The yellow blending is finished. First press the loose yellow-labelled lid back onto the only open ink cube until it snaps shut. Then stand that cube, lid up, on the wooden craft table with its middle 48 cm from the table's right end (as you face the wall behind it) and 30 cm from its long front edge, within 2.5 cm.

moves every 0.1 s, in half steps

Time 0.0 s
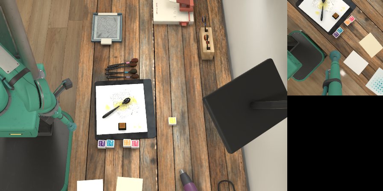C558 R443832426521596517581493442040e355731471

R498498499
R514504505497500498500
R538512516493498492500
R562524527488496486500
R579532535483496482500
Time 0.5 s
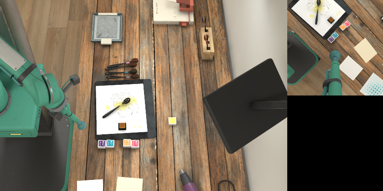C558 R453836430527596511581483444040e356732471

R588536539483496480500
R593538540484494475500
R592542537485494474500
R590544537485494474500
R590546537485496474500
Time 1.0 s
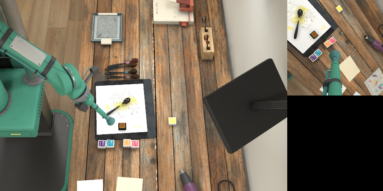C558 R479848441545589498578459453040e362735470

R590546537484496471500
R590550537486494472500
R588552536488494476500
R588554536493492482500
R585554537497492490500
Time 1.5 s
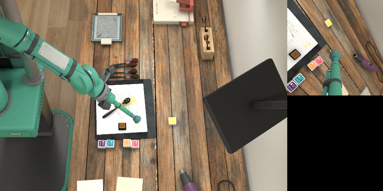C558 R503863451561579493572441462040e379742469

R584558535500492497500
R585560537500490497500
R582562537500492497500
R579562535501494498500
R572558531502494497500
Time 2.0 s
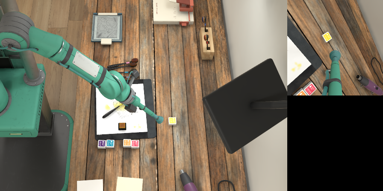C558 R526880460561579497574441467040e404755469

R560552527
R546540522
R534528515501500498500
R517512508
R505502504501500498500
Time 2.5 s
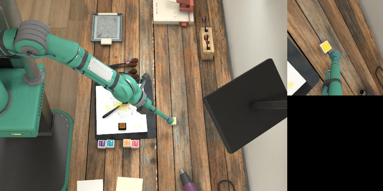C558 R535889465562578499574441467040e415765470

hold
hold
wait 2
R498496499
R497494498
hold
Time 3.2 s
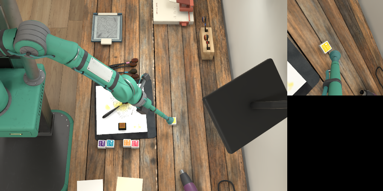C558 R535889465562578499574441467040e415766470

hold
hold
R502498504501500508500
R503500510501500516500e528492503
R503504512501500526500
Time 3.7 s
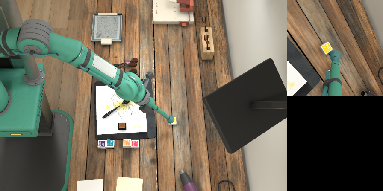C558 R536890466556583499578447467040e418765471

R503504512502500531500
R506504515501500536500
R505508516501500536500
R505508514499500534500
R502510511499500534500
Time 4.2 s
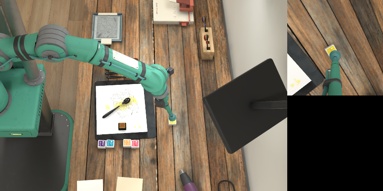C558 R538892470526596499591475467040e430773472

R503510510502500531500
R501512506501500528500
R498512503501500526500
R498512503502500521500
R496510502501500516500
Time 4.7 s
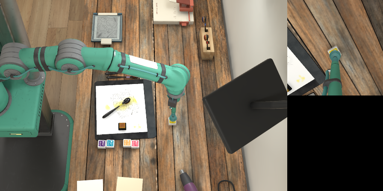C558 R538895471502600500594498467040e443791473

R497512500501500508500
R497516500500500503460
R496516499
R497514500
R498510499
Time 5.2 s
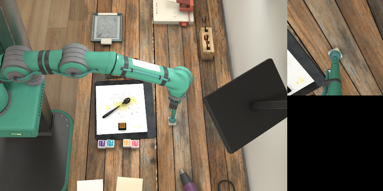C558 R538900471500600500594500467000e445797473

R498508499
Re501518498
R500502500
hold
hold
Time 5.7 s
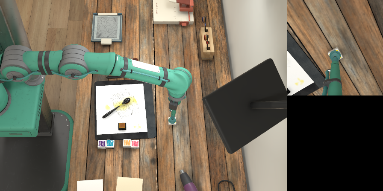C558 R538901471500600500594500467000e445799473

R498480499
R498460499
R490434497
R475430496
R460442493
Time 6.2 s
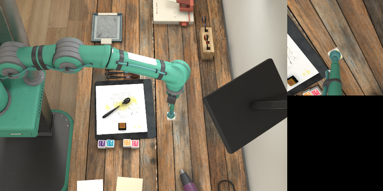C558 R535887471501600500594499467000e442789473

R446470492500498503500
R442484491
R434488491
R426492489500498500500
R420496487
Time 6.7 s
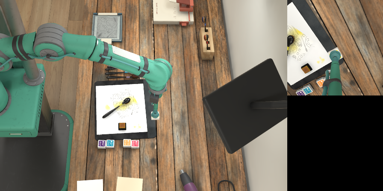C558 R517884468501600500595499469000e429771472

R414498488500498503500
R410502487500498503500
R408502486
R411502485500498503500
R424504488
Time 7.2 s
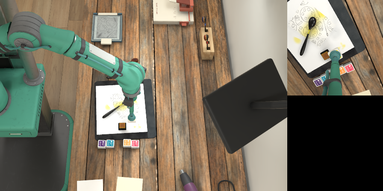C558 R493885465501600500596500470000e413756470

R439506491
R458504493
R474502495
R487500498
hold
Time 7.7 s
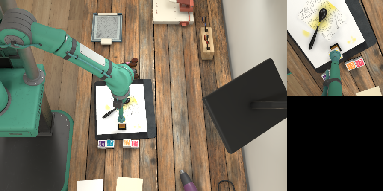C558 R484886464500600500596500470000e407752470

hold
hold
hold
Re492506501
R501500498
R501500498
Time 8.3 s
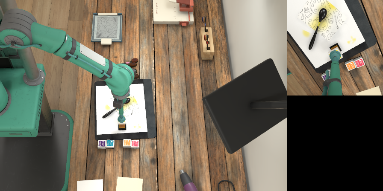C558 R484886464500600500596500470000e407753470

hold
hold
R500512500
R500526500
R500532500
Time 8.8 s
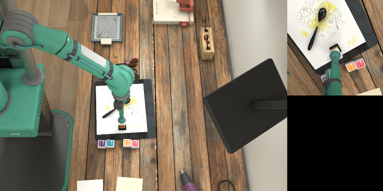C558 R484889464499600500596501470000e408754470

R500532500500500497500
R500528500
R500522500
R500516497500500500500
R498510499
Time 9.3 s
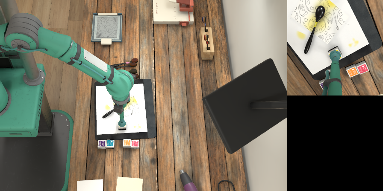C558 R485896464500600500596500470000e411757470

R498504499
hold
hold
hold
R501506498
R504510498
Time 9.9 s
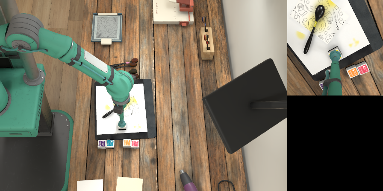C558 R484897464500600500596500470000e411758470

R501508498
hold
hold
hold
R500506500
R501510498
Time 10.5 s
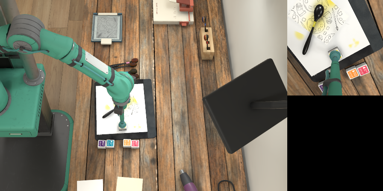C558 R485898464500600500596500470000e412759470

R500514500
R500516500
hold
hold
R498496499
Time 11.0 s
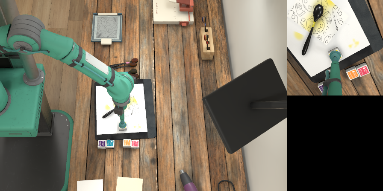C558 R485899464500600500596500470000e412759470

R501474496
R509444484
R518430469
R531448443
R543474422
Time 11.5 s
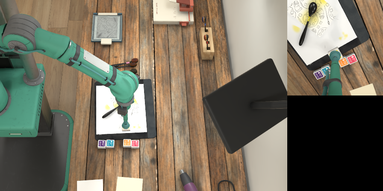C558 R490886455500600500596500470000e410756467

R549492414
R549500414
R549508414
R549514414
R543520422
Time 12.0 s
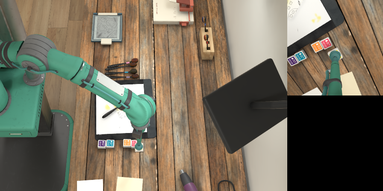C558 R502888434499600501596501470000e421766455

R535528436
R523534460
R510536480
R505526494
R501520498
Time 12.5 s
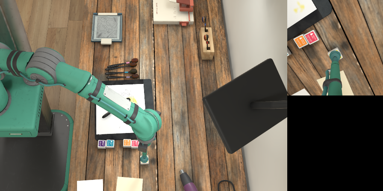C558 R508897424500600500596500470000e427775450

R500516500
R498514499
R498510499
R498508499
hold
R500504500
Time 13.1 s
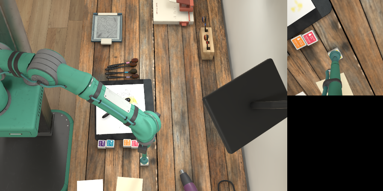C558 R508900424500600500596500470000e428776450

hold
hold
R497504500500500500530
hold
hold
hold
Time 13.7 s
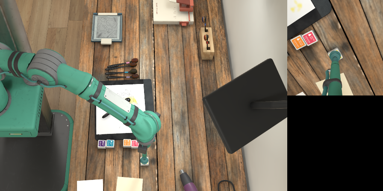C558 R508900424501600500595499470040e427776450

hold
hold
R497494500
R497480500
R497462500500500497500
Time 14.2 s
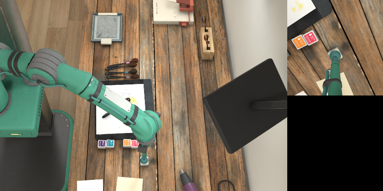C558 R508898424501600500596499470040e427776450

R493450502496500485500
R488446503492500474500
R485444504490500470500
R484448505490500470500
R480450507490500470500
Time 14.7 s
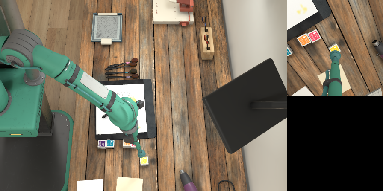C558 R504884425525596492592474472040e411759455

R475450506490500467500
R471450508490500467500
R468450509490500467500
R470454510490500470500
R471462508492500471500
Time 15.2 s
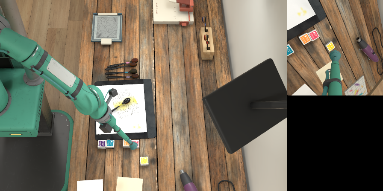C558 R497871428553583483580445475040e388747463

R477470508494500478500
R482478504494500485500
R489488502496500492500
hold
hold
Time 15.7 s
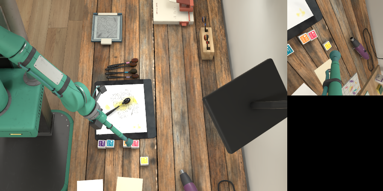C558 R494868428561577480574436478040e379744465

hold
hold
hold
hold
hold
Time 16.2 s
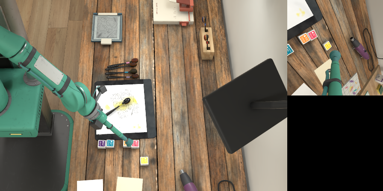C558 R494868428561577480574436478040e379744465

hold
hold
hold
hold
hold
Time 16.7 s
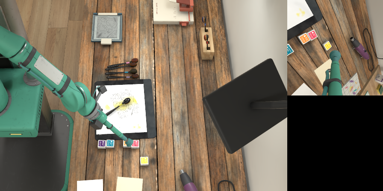C558 R494868428561577480574436478040e379744465

done
